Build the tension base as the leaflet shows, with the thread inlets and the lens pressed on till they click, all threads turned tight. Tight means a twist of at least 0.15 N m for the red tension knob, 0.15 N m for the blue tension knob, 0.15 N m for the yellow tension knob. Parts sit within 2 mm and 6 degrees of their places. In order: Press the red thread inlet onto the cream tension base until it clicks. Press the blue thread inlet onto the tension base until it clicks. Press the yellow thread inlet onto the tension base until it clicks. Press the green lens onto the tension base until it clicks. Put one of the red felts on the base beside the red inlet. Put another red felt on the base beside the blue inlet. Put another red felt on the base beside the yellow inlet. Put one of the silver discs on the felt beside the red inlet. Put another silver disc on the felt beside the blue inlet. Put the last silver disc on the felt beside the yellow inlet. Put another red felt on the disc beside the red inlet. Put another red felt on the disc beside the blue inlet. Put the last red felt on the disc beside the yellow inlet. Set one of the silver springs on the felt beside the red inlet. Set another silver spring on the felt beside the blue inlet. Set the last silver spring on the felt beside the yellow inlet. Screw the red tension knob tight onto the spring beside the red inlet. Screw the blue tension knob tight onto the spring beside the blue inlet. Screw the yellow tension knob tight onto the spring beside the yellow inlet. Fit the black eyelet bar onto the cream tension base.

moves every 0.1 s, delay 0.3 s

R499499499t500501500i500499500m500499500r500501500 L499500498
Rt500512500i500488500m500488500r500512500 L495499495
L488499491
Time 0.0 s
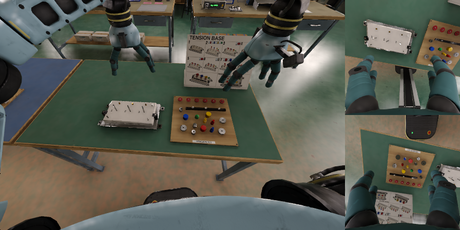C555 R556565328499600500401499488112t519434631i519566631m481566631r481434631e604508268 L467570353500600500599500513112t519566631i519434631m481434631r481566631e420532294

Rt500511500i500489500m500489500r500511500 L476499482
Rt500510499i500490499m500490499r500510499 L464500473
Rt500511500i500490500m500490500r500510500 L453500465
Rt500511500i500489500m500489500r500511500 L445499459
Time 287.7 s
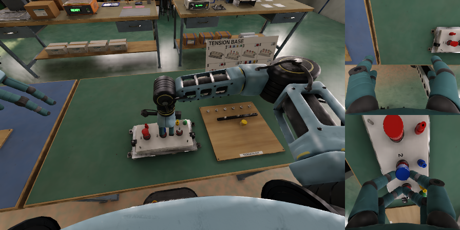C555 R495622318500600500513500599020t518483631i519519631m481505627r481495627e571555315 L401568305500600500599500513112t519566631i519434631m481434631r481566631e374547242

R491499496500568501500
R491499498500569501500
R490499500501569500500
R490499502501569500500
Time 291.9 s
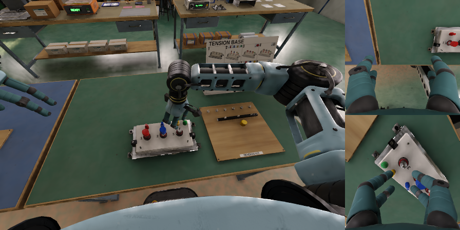C555 R508614326499600500448500415037t519474632i519527631m481525631r481475631e581555312 L401569305500600500599500513112t519566631i519434631m481434631r481566631e374547242

R569513506500450499500
R569513506500450499500
R569513507500450499500
R569513507500449499500
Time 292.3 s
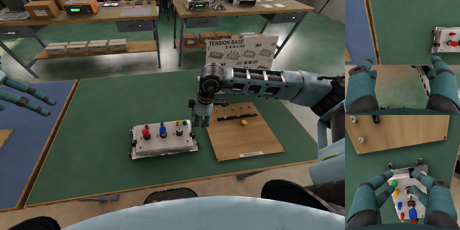C555 R532618328499600500507500400037t519474632i519527631m481525631r481475631e601556301 L401569305500600500599500513112t519566631i519434631m481434631r481566631e374547242

R568513506500449499500
R568513506500449500500
R568513506501450500500
R567514506501450500500
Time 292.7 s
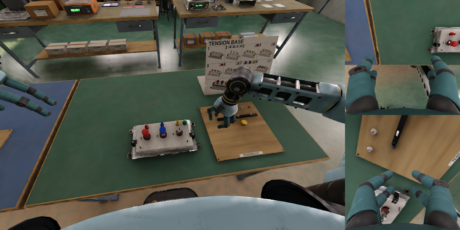C555 R556623331499600500563500423037t519474632i519527631m481525631r481475631e615557286 L401569305500600500599500513112t519566631i519434631m481434631r481566631e374547242

R564516506501452499500
R558517506501456499500
R544517504501467499500
R530516502500477499500
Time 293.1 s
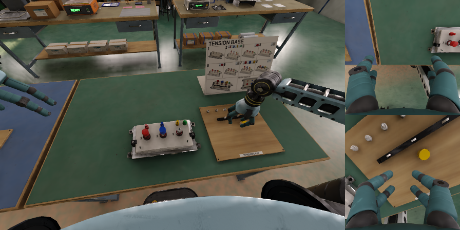C555 R579628333499600500596501473037t519474632i519527631m481525631r481475631e622557273 L401569305500600500599500513112t519566631i519434631m481434631r481566631e374547242

R516511500500488499500
R506505500
hold
hold
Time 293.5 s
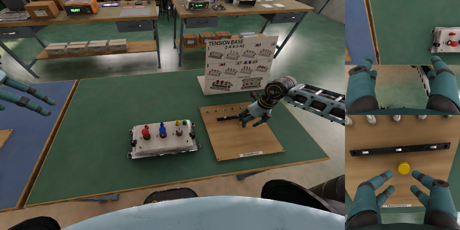C555 R594634335500600500599501511037t519474632i519527631m481525631r481475631e624557267 L401569305500600500599500513112t519566631i519434631m481434631r481566631e374547242

hold
hold
hold
R499499499
R498499499
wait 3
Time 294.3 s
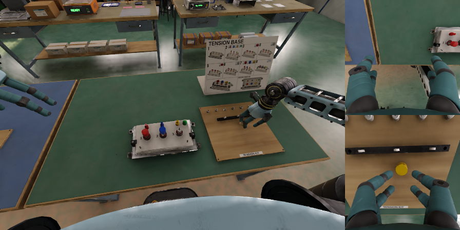C555 R595635335500600500599500513037t519474632i519527631m481525631r481475631e624557267 L401569305500600500599500513112t519566631i519434631m481434631r481566631e374547242

R500506499
R500513499
R500517499
R500516499
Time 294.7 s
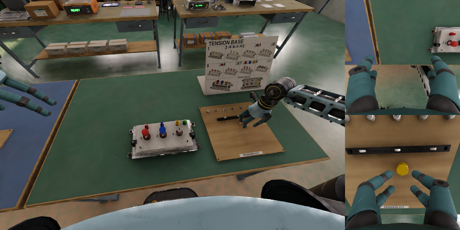C555 R595635335500600500599500513037t519474632i519527631m481525631r481475631e624557267 L401569305500600500599500513112t519566631i519434631m481434631r481566631e374547242

R500511499
hold
hold
hold
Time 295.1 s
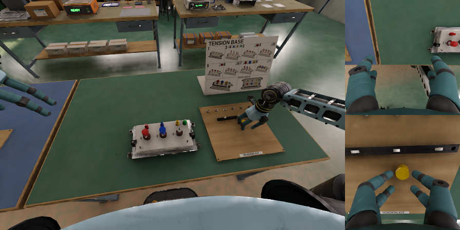C555 R595640335500600500599500513037t519474632i519527631m481525631r481475631e624558269 L401569305500600500599500513112t519566631i519434631m481434631r481566631e374547242

Rt500506499i500495500m500496500r500505500
hold
Rt500506500i500495500m500496500
Rt500504500i500495500m500496500r500504500
Rt500501500i500498500m500499500r500501500
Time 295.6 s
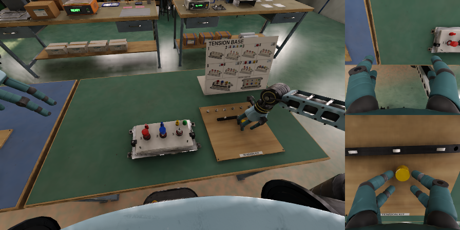C555 R595641335500600500599500513032t519476631i519525631m481524631r481476631e623559269 L401569305500600500599500513112t519566631i519434631m481434631r481566631e374547242

Rt500503499i500493498m500495499r500506499
Rt500506498i500488496m500491497r500510497
Rt500507498m500490497
R499498499t500509497i500488496m500491497r500509497
R498491499500498500500
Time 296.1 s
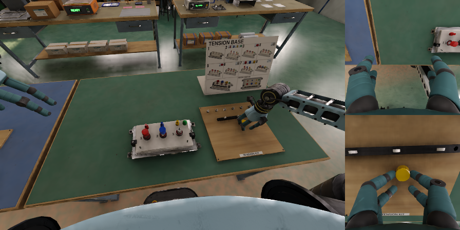C555 R595641335500600500599500513025t519480631i519521631m481520631r481481631e624559269 L401569305500600500599500513112t519566631i519434631m481434631r481566631e374547242

R494482499500494500500r500503499
R482474497500484500500t500508498m500499500
R468470496500472500500
R456472494500462500500e497496512
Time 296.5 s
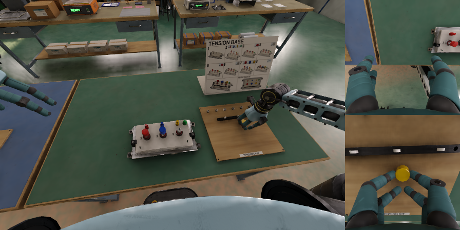C555 R594640335500600500599500514023t519481631i519520631m481510627r481491628e624558269 L401569305500600500599500513112t519566631i519434631m481434631r481566631e374547242

R450476494500456500500e493497519
R448480494500453500500t500507498i500489497m500501501r500499501e491497523
R447483494500452501500i500490497m500502501r500498501e489497526
R447485493500452501500t500506498
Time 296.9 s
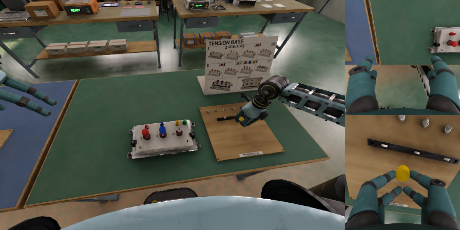C555 R585631334500600500591500542023t519481631i519520631m481509627r481492627e623557270 L401569305500600500599500513112t519566631i519434631m481434631r481566631e374547242

R447485493500452501500i500491498m500502501r500498501
R447485492500452500500t500505499m500503501r500498501
R446485493500453500500
R446485493499453500500r500498500
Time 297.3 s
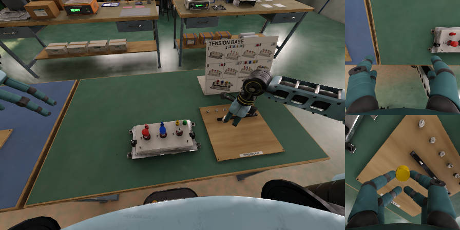C555 R566624332500600500553499585023t519481631i519520631m481510628r481491628e620556278 L401569305500600500599500513112t519566631i519434631m481434631r481566631e374547242

R447486493499453501500i500492497r500498500
R447485493500452501500t500505499i500493498m500502501
R447486493500452501500t500504499r500498501e466493532
R447487493500452501500t500505498m500501500r500499500e462491530
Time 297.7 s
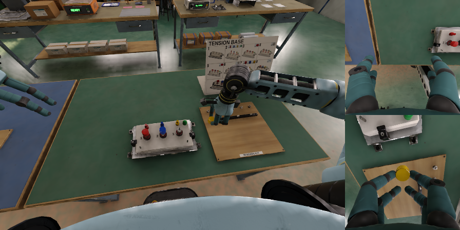C555 R547619330501600500497500600023t519481631i519520631m481513629r481489629e612555290 L401569305500600500599500513112t519566631i519434631m481434631r481566631e374547242

R448490493500453501500e461494528
R451495493500456501500
R457501494500461500500t500506498i500490497m500497499r500503499
R469509496500471500500t500508498i500488496m500495498r500505498
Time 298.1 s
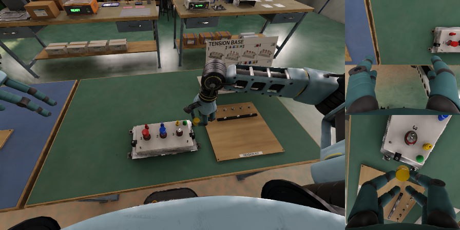C555 R528615328501600500442500581024t519481631i519520631m481514630r481487629e600554302 L401569305500600500599500512112t519566631i519434631m481434631r481566631e374547241

R482515497500483501500i500487496
R493512498500492501500
Rt500507498r500501500
Rt500506498i500489496m500501500r500499500
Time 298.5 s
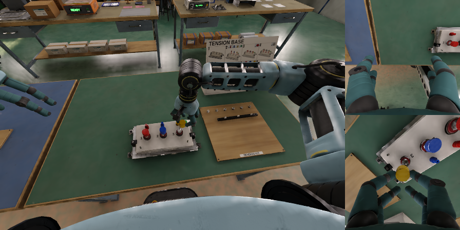C555 R513614326501600500410501544023t519481631i519520631m481512629r481489628e587553310 L401569305500600500599500513112t519566631i519434631m481434631r481566631e374547242

R501500499i500490497m500502501r500498501
Rt500505498i500491497m500503501r500497501
hold
R501500499i500490497m500501501r500499501
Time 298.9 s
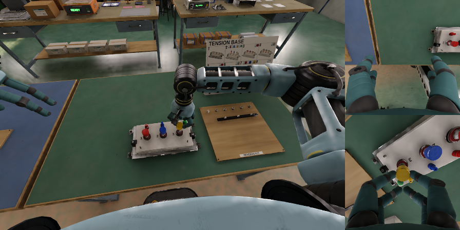C555 R510617326500600500407500538023t519481631i519520631m481510628r481491627e585555311 L401569305500600500599500512112t519566631i519434631m481434631r481566631e374547242

Rt500507498i500488496m500498499r500502499
Rt500508498i500487496m500497499r500503499
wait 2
Rt500505499i500491497m500503501r500497501
R502500499t500503499i500494498m500506502r500494502
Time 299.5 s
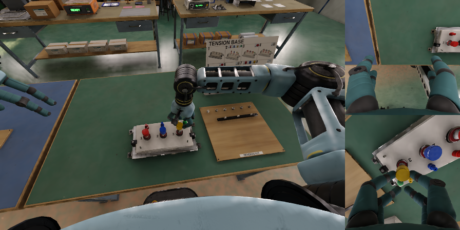C555 R510618326500600500408500538023t519481631i519520631m481510628r481491628e585555311 L401569305500600500599500513112t519566631i519434631m481434631r481566631e374547242

hold
hold
hold
hold
hold
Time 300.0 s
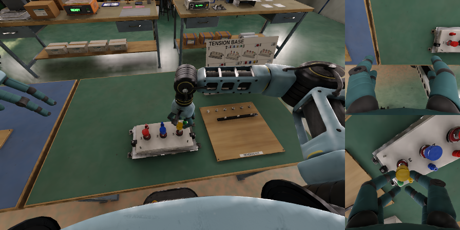C555 R511618326500600500408500538024t519480631i519520631m481514629r481487629e586555311 L401569305500600500599500513112t519566631i519434631m481434631r481566631e374547242

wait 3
R502502500
R502504500
R502506500
R501507499
R501508499
R501509499
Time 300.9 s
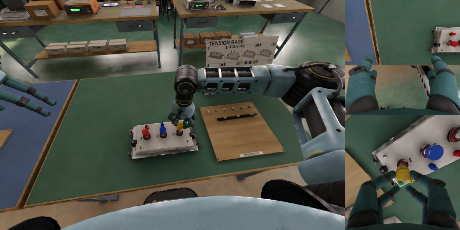C555 R511618326500600500408500538024t519480631i519520631m481515630r481486629e586555310 L401569305500600500599500513112t519566631i519434631m481434631r481566631e374547242

hold
R501503499
Rt500504499i500493498m500499500r500501500
Rt500505499i500492498m500498499r500503499
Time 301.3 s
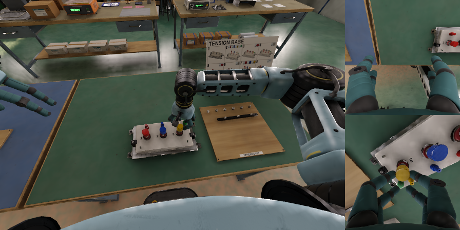C555 R511621326500600500408500538024t519480631i519520631m481515630r481486629e586557310 L401569305500600500599500513112t519566631i519434631m481434631r481566631e374547242

Rt500506499i500490498m500496499r500504499
R501501499501502500500t500508498i500487496m500494498r500506498
R503501499501511500500t500512496i500481493m500489495r500511495
R504501497500523500500i500483494m500492497r500508497
R506501495500541500500t500509497i500485495m500497499r500503499
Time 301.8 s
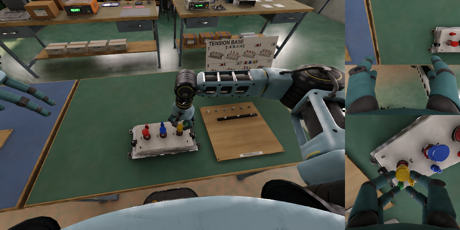C555 R511622326500600500408500538023t519481631i519520631m481513629r481489629e586557311 L401569305500600500599500513112t519566631i519434631m481434631r481566631e374547242

R508501493500555500500t500508498i500487496m500501501r500499501
R507501491500564500500t500507498i500489497m500502501r500498501
R506501490500568500500t500506498i500490497m500503501r500497501e506502497
R504501489500569500500t500505499i500491498m500503501r500496501e504500498
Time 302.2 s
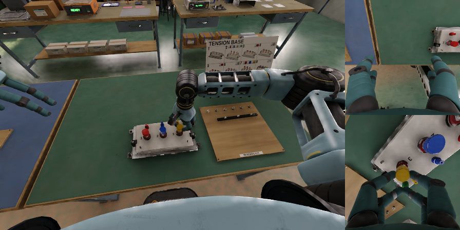C555 R512622325500600500425500566022t518481630i519519631m481508627r481494627e586557310 L401569305500600500599500513112t519566631i519434631m481434631r481566631e374547242

R502501489500569500500i500492498m500503501
R499501489500569500500t500506499i500491498m500501501r500499501
R497501489500569500500t500508498i500491497r500501500
R495501490500569499500m500499500
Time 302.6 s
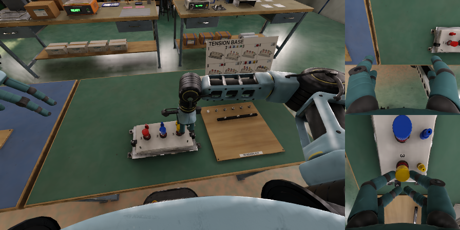C555 R514622322500600500496500600022t518480631i519519631m481510628r481491628e589558309 L401569305500600500599500513112t519566631i519434631m481434631r481566631e374547242

R494501491500568499500t501507498r500500499
R492501493500568500500t501506498i500493498m500501500r500498500
R491501495500569500500t501505499i500494499m500502501r500497501e490503504
R490501498500569500500m500503501
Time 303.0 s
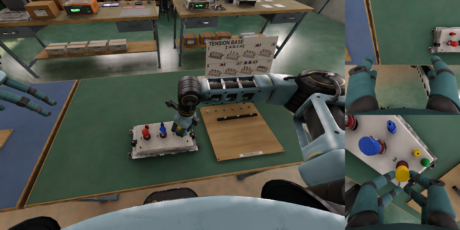C555 R512622319500600500571500570022t518481631i519519631m481511629r481491628e589560309 L401569305500600500599500513112t519566631i519434631m481434631r481566631e374547242

R490501500500569500500t500506499i500492498m500501500r500500501
R491501502500569500500
R492501504500569500500t500505499i500493498r500499500
R493501506500569500500t500504499i500495499m500502501r500498501
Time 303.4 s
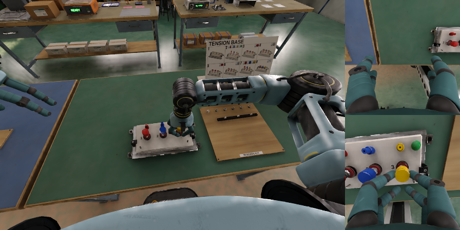C555 R509622317500600500600500495022t519481631i519519631m481512629r481488629e585561310 L401569305500600500599500513112t519566631i519434631m481434631r481566631e374547242

R494501508500568500500t500503499i500496499m500504501r500496501
R496501509500568501500t500502499i500497499r500496501
R498501510500568501500i500497499m500504501
R500500510500569500500i500496499m500501500r500499500e499504500
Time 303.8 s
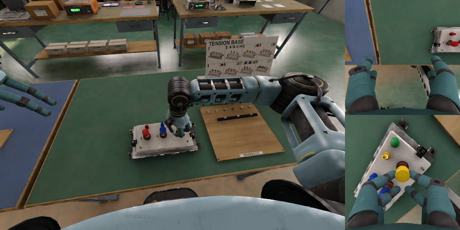C555 R506622319500600500563500423022t519481631i519519631m481513629r481488629e582563311 L401569305500600500599500513112t519566631i519434631m481434631r481566631e374547242

R502500511500569500500t500505499i500491498m500496499r500504499e499502500
R505500510500568500500t500508498i500486496m500491497r500509497
R507500509500566500500t500509497i500485495m500490496r500510496
R507500507501557500500t500507498i500487496m500495498r500505498
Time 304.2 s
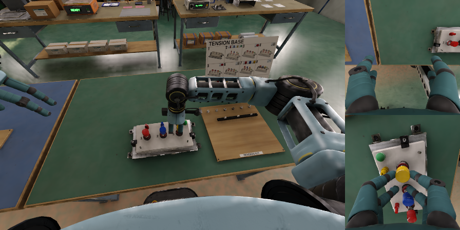C555 R504622322500600500485500401023t518481631i519520631m481516630r481485630e581565312 L401569305500600500599500512112t519566631i519434631m481434631r481566631e374547242

R506500505501545500500t500505499i500490497m500501501r500499501
R504500502501527500500t500503499i500493498m500505502r500495502
R503500501t500502499i500494498m500507502r500493502
Ri500496499m500506502r500494502
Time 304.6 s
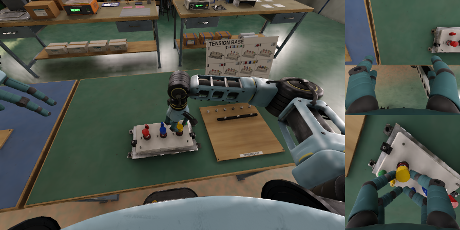C555 R506622326500600500421500438021t518482631i519520631m481508627r481493627e582566311 L401569305500600500599500513112t519566631i519434631m481434631r481566631e374547242

Rt500501500m500505502r500495502
Rt500503499i500493498m500501500r500499500
Rm500498499r500503499
Rt500501499i500498499m500498499r500502499
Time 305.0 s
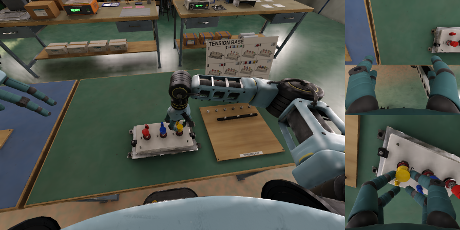C555 R507622326500600500412500453022t518482631i519520631m481514629r481487629e582567311 L401569305500600500599500513112t519566631i519434631m481434631r481566631e374547242

R500500499500497500500t500499500i500501500m500501500r500499500
R500500499500492500500t500496500i500503500m500504500r500496500
R499500498500485500500t500495500i500504500m500505500r500494500
R497500496500473500500t500497500
R496499494500461500500m500504501r500495501
R496499492500448500500t500499500i500500499m500504501r500495501
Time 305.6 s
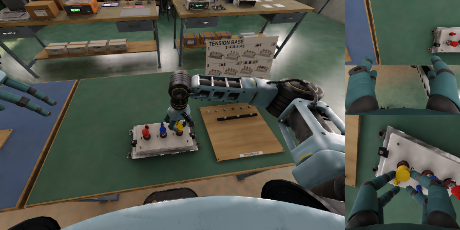C555 R507622326500600500413500450025t518480631i519522631m481515629r481486629e582567311 L401569305500600500599500513112t519566631i519434631m481434631r481566631e374547242

R496499490500438500500i500499500m500504501r500495501
R498499489500433500500m500504501r500496501
R499499488500431500500e501494501
R502499488500431500500e502491501
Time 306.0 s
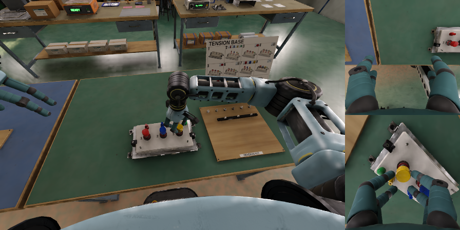C555 R505622324500600500442501419031t518477630i519525631m481520630r481480630e581566311 L401569305500600500599500513112t519566631i519434631m481434631r481566631e374547242

R505500489500430500500
R507499490499430500500
R508499491499430500500
R510499493500431500500
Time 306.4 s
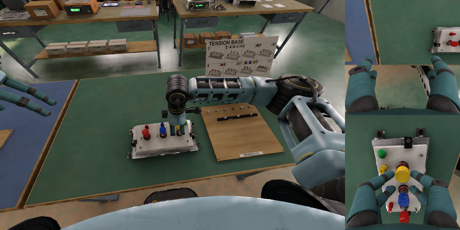C555 R505622321500600501521501402031t518476631i519524631m481523631r481477631e581564312 L401569305500600500599500513112t519566631i519434631m481434631r481566631e374547242

R511500495500431500500
R512500497500430500500
R512500499500430500500
R512500502500430500500
